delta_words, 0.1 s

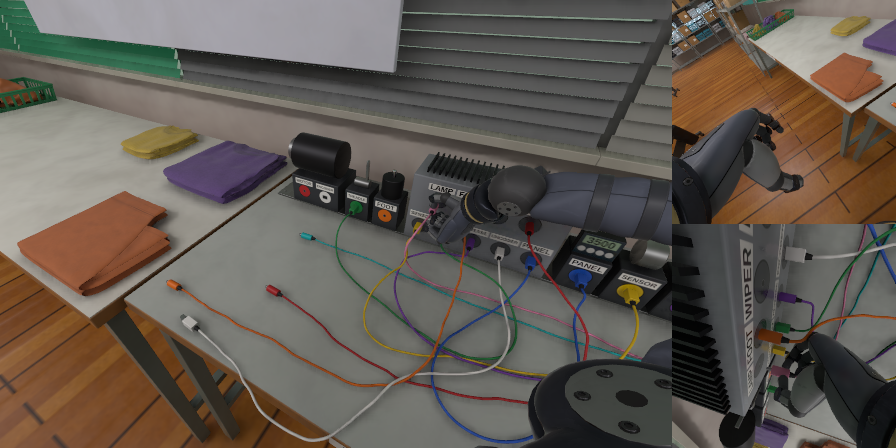R 200 376 532, -48 22 85, 19 97 -15, 3, tips 17 34 107, 18 57 109, 7 45 63, -10 43 56, -22 42 51. L -522 210 42, 16 97 20, 78 1 -63, 51, tips 15 -2 124, 15 -92 125, 6 -43 74, -10 -40 66, -21 -39 59. Base. Head -31 38. Camera 1302, 0 62 79, 100 0 0

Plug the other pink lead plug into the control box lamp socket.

R right 3 up 1 away 4 tipnear 2 tipleft 1 close 3t502508496i502491495m500500500r500500500l500500500 L right 0 open 1t501500500i500500500m500500500r500500500l500500500 B500500500
